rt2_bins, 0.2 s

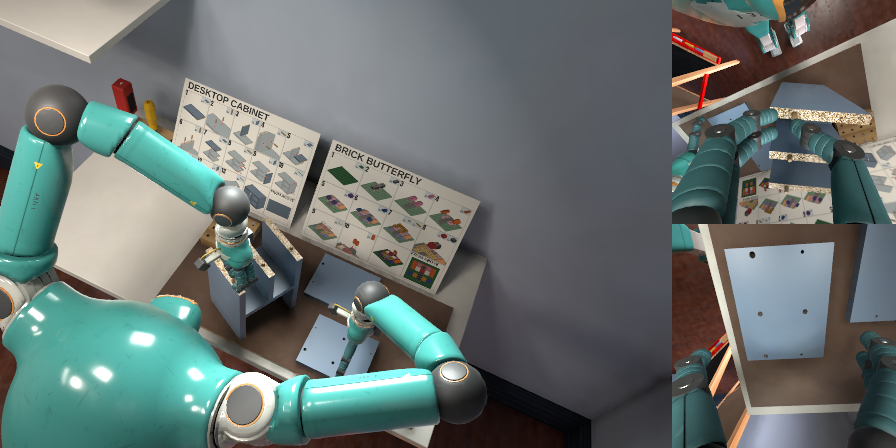R 355 -327 100, 0 0 -100, 100 1 0, 126, tips 0 -87 138, 12 86 139, -12 86 139. L 287 -51 292, -2 -5 -100, 44 89 -5, 12, tips 0 15 145, 12 -15 147, -12 -14 147. Base. Camera -193 -351 1284, 58 14 -80, 41 -90 13

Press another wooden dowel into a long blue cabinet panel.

0 128 128 128 128 128 128 0 128 128 128 128 128 128 128 128 128 128 128 123 128 128 128 229 128 128 128 128 128 128 128 128 128 128 128 128
